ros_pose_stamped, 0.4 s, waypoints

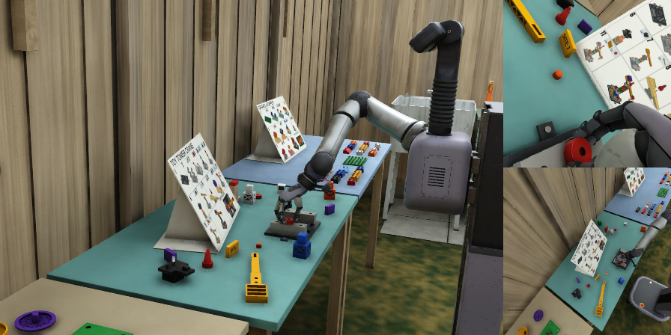R 462 16 55, -1 -1 -100, 90 43 -1, 20, tips 8 22 104, 20 54 105, 5 56 106, -8 36 46. Base. Camera 71 1679 651, 29 -93 -25, -95 -31 4
pose: {position: {x: 0.4615, y: 0.0157, z: 0.0546}, orientation: {x: -0.534, y: -0.846, z: 0.005, w: 0.002}}
gripper: {position: 0.0204}
thumb: {thumb_x: 0.0082, thumb_y: 0.0220, thumb_z: 0.1038}
index: {index_x: 0.0201, index_y: 0.0535, index_z: 0.1050}
middle: {middle_x: 0.0047, middle_y: 0.0564, middle_z: 0.1057}
ring: {ring_x: -0.0082, ring_y: 0.0358, ring_z: 0.0465}
base: {forward: 0.0000, left: 0.0000, turn_left: 0.000}

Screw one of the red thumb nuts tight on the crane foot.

pose: {position: {x: 0.4621, y: 0.0141, z: 0.0547}, orientation: {x: -0.751, y: -0.660, z: 0.001, w: 0.000}}
gripper: {position: 0.0046}
thumb: {thumb_x: 0.0162, thumb_y: 0.0479, thumb_z: 0.0947}
index: {index_x: 0.0181, index_y: 0.0400, index_z: 0.1001}
middle: {middle_x: 0.0042, middle_y: 0.0407, middle_z: 0.0992}
ring: {ring_x: -0.0081, ring_y: 0.0349, ring_z: 0.0472}
base: {forward: 0.0001, left: -0.0002, turn_left: 0.000}
